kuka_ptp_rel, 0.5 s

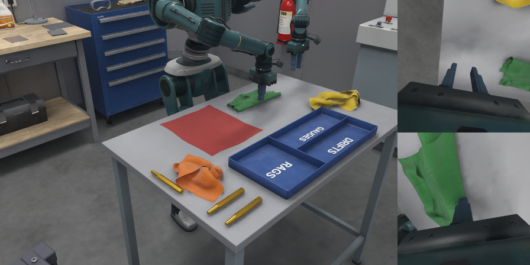R joints 83 9 -111 97 -99 68 0, 372 19 31, -1 1 -100, 100 0 -1, 0. L joints 86 73 -106 126 -103 74 55, 343 297 92, 1 0 -100, 0 -100 0, 33. Torso joints 470. Base. Camera 1262 -1114 665, -66 57 -49, 66 75 -2

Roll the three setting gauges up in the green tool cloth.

R: PTP_REL {A1 -0.12, A2 -0.15, A3 0.13, A4 -1.10, A5 0.31, A6 -0.03, A7 -0.99}
